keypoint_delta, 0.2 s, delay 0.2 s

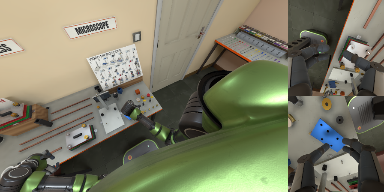R -110 790 320, -1 100 -1, 11 -1 -99, 32, tips 0 -25 145, 12 24 146, -12 24 146. L -526 691 -34, 0 100 0, -66 0 75, 30, tips 0 24 130, 12 -23 131, -12 -23 131. Base. Camera 879, 0 85 52, 100 0 0

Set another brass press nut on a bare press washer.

R592538527508499507495500497t500501500i500499500m500500500 L500500500498500503504500497t500500500i500500500m500500500 B500500500
